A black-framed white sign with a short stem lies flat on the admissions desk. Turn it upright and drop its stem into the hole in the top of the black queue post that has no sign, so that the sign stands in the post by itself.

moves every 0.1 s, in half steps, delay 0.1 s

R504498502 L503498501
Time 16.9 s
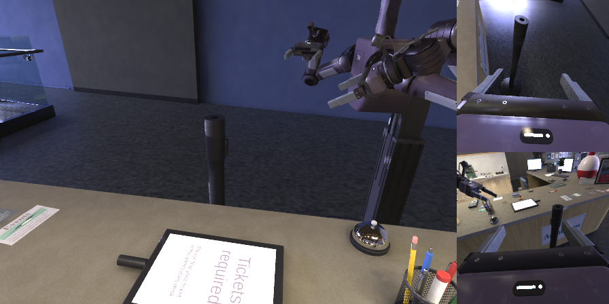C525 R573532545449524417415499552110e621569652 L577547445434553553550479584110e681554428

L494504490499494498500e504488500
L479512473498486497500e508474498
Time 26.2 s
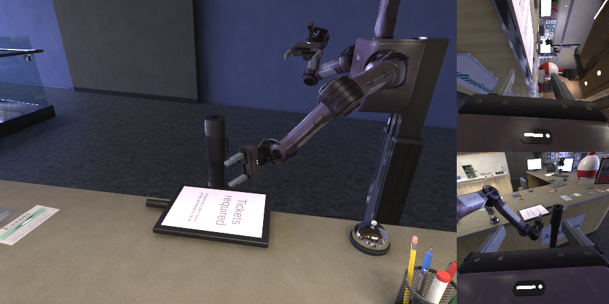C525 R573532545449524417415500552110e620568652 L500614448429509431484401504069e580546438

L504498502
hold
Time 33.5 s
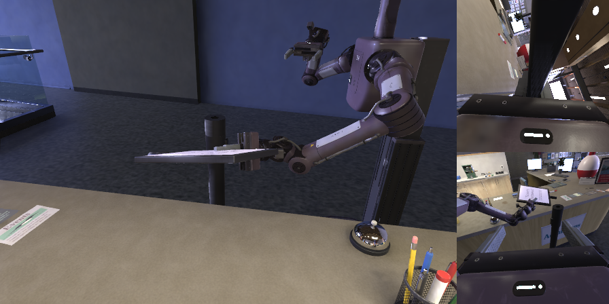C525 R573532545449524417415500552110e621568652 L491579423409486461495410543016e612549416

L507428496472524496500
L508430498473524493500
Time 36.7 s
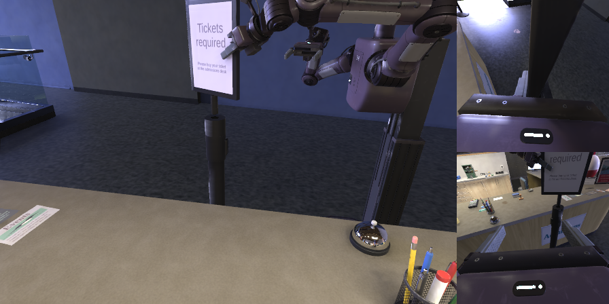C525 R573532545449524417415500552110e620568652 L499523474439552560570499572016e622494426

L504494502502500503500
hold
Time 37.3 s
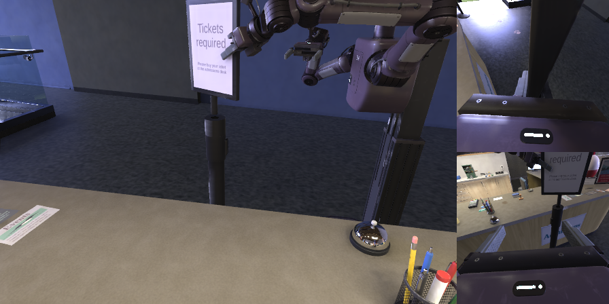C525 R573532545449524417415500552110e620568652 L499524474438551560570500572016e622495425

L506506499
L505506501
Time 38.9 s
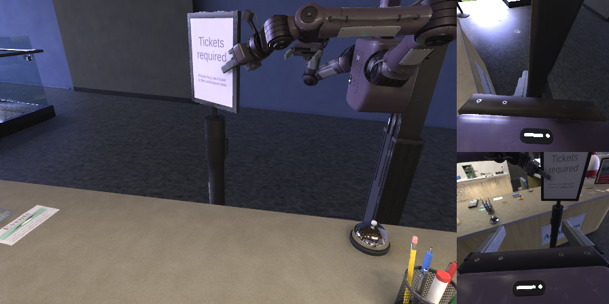C525 R573532545449524417415500552110e620568652 L499534474438551560570500572016e622499423

L504506502
L505506501
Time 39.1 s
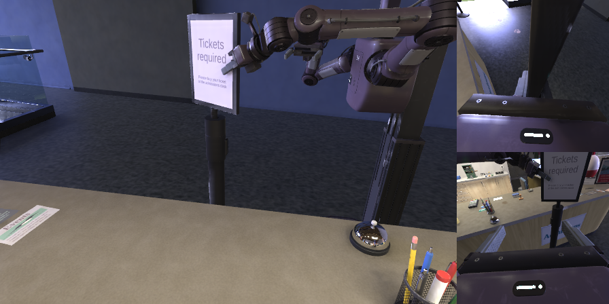C525 R573532545449524417415500552110e620568652 L499535474438551560570500572016e622499423

L505506501
L504506502
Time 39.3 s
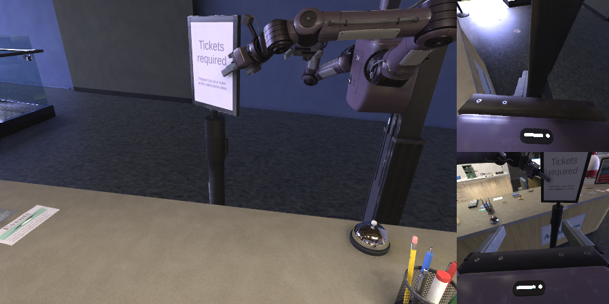C525 R573532545449524417415500552110e620568652 L499536474438551560570500572016e622500422

L504506502
L504506502
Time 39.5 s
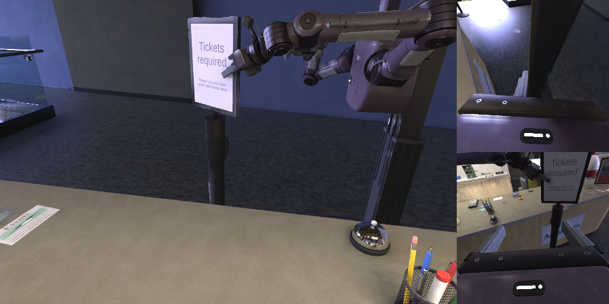C525 R573532545449524417415500552110e620568652 L499538474438551560570500572016e621500422

L504506502
L505506501
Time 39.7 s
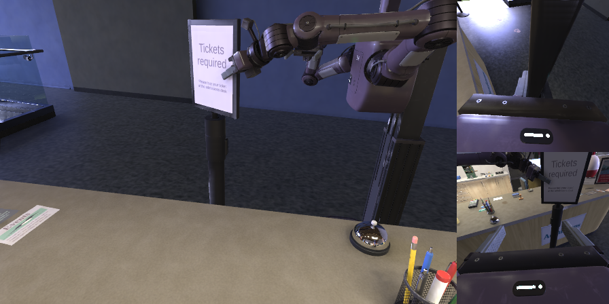C525 R573532545449524417415500552110e620568652 L499539474438551560570500572016e621501422

L505506501
L504506502
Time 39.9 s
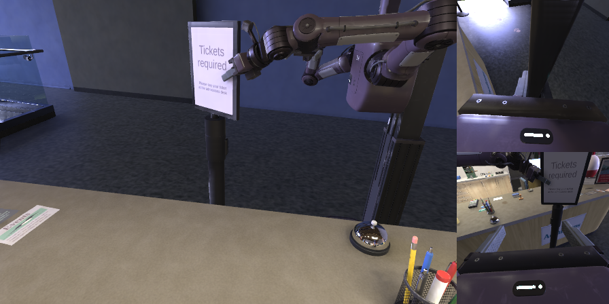C525 R573532545449524417415500552110e620568652 L499540474438551560570500572016e621501422

L504506502
L504506502
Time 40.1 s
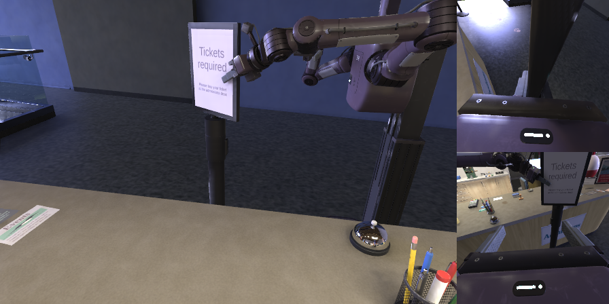C525 R573532545449524417415500552110e620568652 L499541474438551560570500572016e621501422

L504506502
L505506501
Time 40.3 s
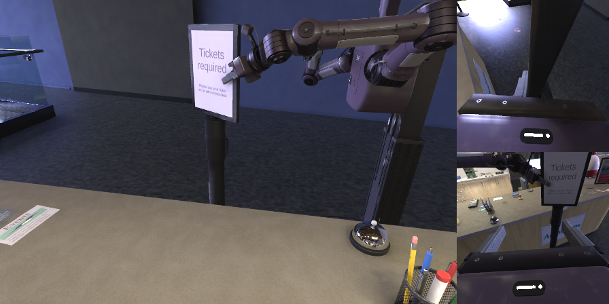C525 R573532545449524417415499552110e620568652 L499542474438550560570500572016e621502421

L504496502
L501496502
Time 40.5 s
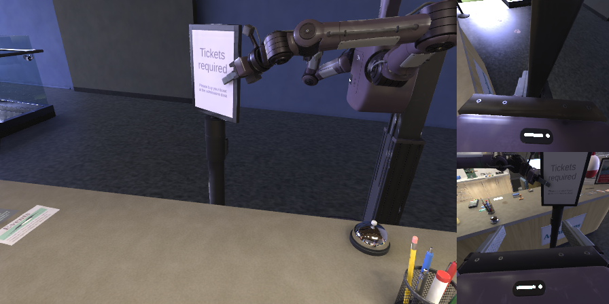C525 R574532545449524417415499552110e620568652 L499542474438550560570501572016e621502421

hold
hold
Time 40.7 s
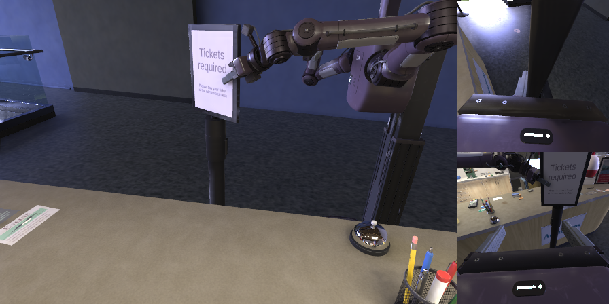C525 R573532545449524417415500552110e620568652 L499542474438550560570500571016e621502421

hold
hold
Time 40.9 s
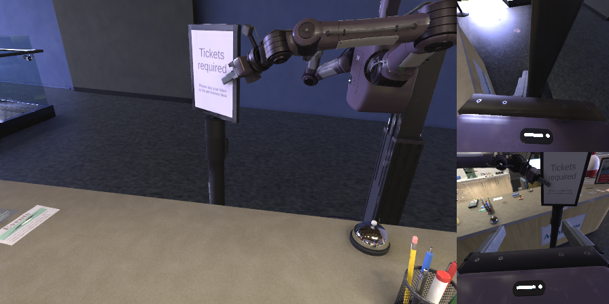C525 R573532545449524417415500552110e620568652 L499542474438550560570500572016e621502421

L504498502500500500534
hold
L504498502
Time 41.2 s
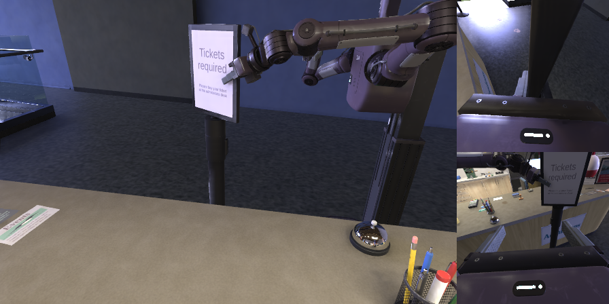C525 R573532545449524417415499552110e620568652 L499542474438550560570500572016e621502421

hold
hold
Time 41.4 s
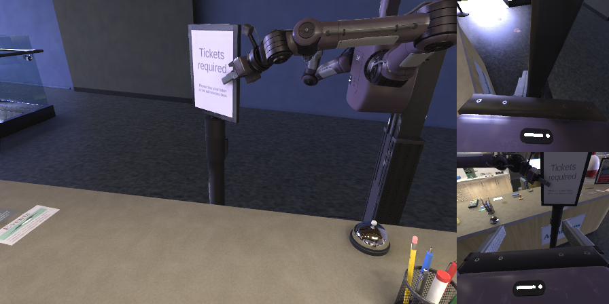C525 R573532545449524417415499552110e620568652 L499542474438550560570500572016e621502421

hold
hold
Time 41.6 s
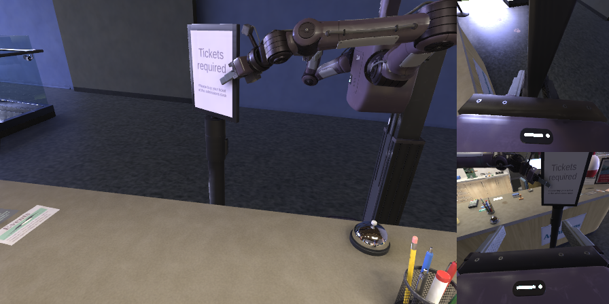C525 R573532545449524417415499552110e620568652 L499542474438550560570500572039e621502421

hold
L504498500500500500514
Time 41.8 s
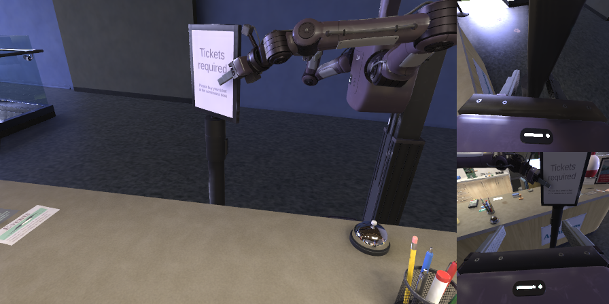C525 R573532545449524417415500552110e620568652 L499542474438550560570500572050e621502421

L516498488
L533498473500500500508
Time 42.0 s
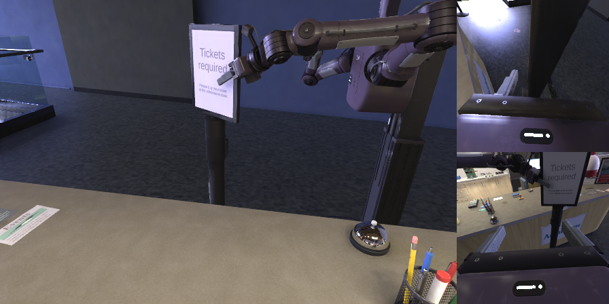C525 R573532545449524417415500552110e620568652 L499542474438550560570500572064e621502421

L552496455
L565496440500500500506
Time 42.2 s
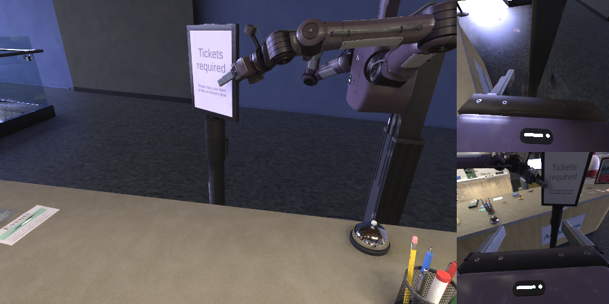C525 R573532545449524417415500552110e620568652 L502542471438550560570500572072e625503420

L566498442
L556500450
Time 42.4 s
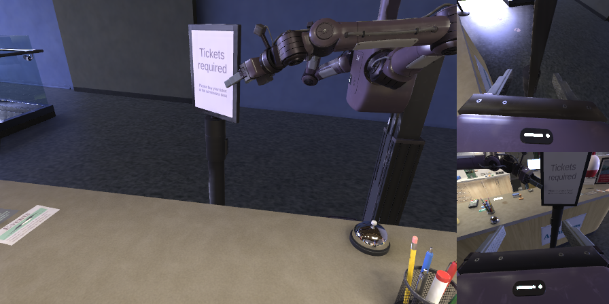C525 R573532545449524417415500552110e620568652 L509542464438550561570500572078e632504419

L543500463
L531500474
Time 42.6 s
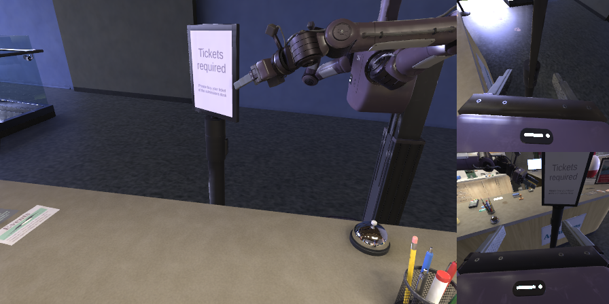C525 R574532545449524417415499552110e620568652 L515542459438550561570500572078e639503419

L517500485
L509498495500500500503
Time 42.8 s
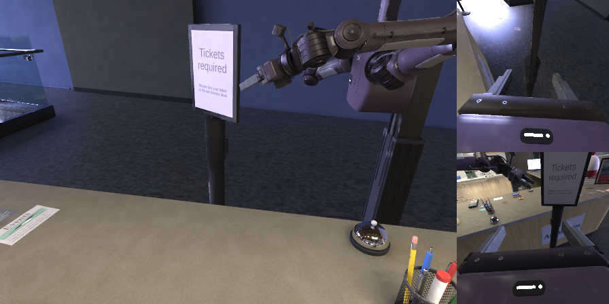C525 R573532545449524417415500552110e621568652 L519542455438550561570500572078e643503419

hold
hold
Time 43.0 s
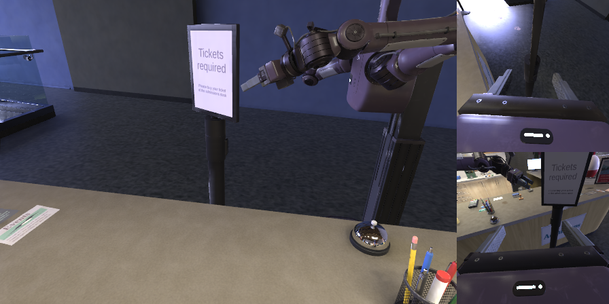C525 R573532545449524417415500552110e620568652 L519542455438550561570500572078e643503419

hold
hold
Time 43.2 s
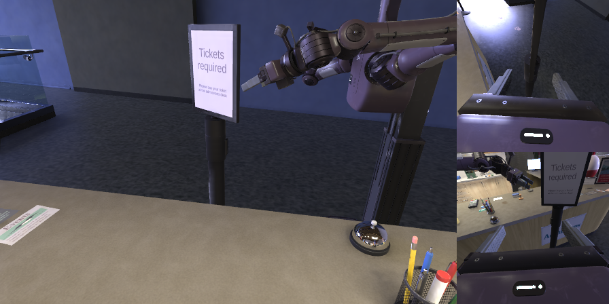C525 R573532545449524417415500552110e620568652 L519542455438550561570500572079e643503419

hold
hold
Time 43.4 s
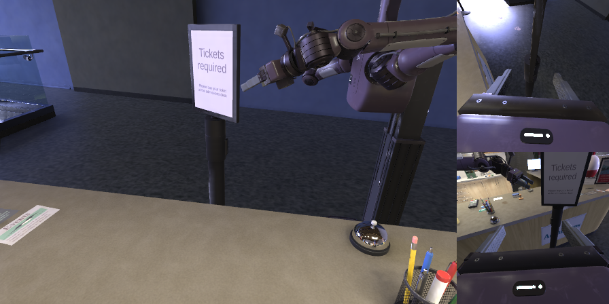C525 R573532545449524417415500552110e620568652 L519542455438550561570500572081e643503419

hold
hold
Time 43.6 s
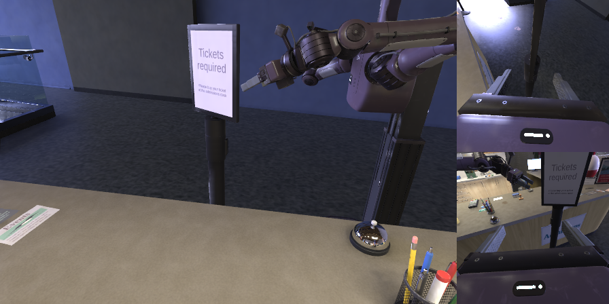C525 R573532545449524417415499552110e620568652 L519542455438550561570500572081e643503419

hold
hold
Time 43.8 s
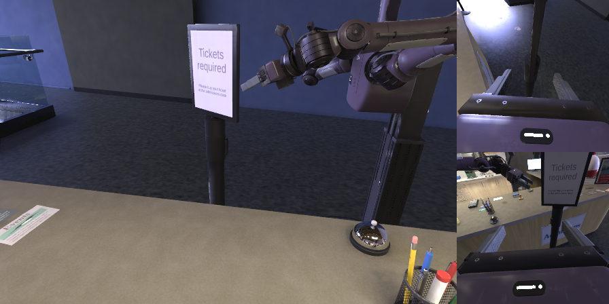C525 R573532545449524417415499552110e620568652 L519542455438550561570500572081e643503419

hold
hold
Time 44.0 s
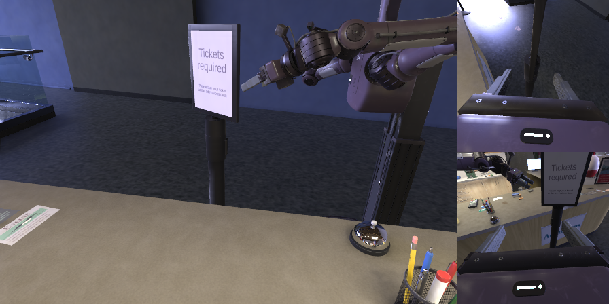C525 R573532545449524417415499552110e620568652 L519542455438550561570500572081e643503419

hold
hold
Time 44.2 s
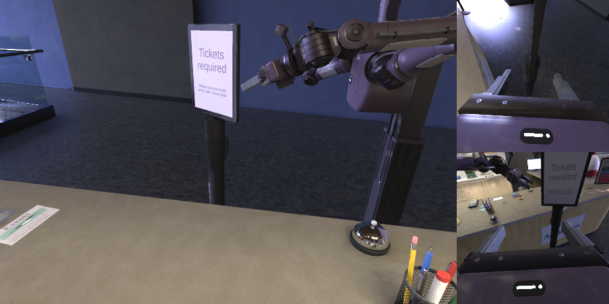C525 R573532545449524417415499552110e620568652 L519542455438550561570500572081e643503419

hold
hold
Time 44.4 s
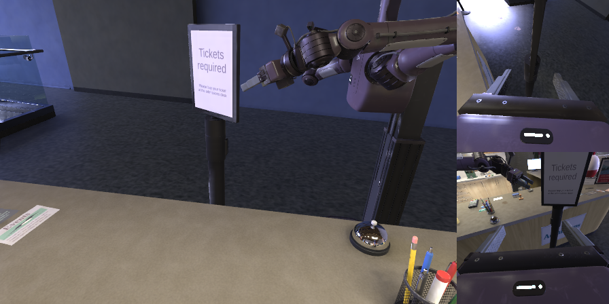C525 R573532545449524417415499552110e620568652 L519542455438550561570500572081e643503419

done
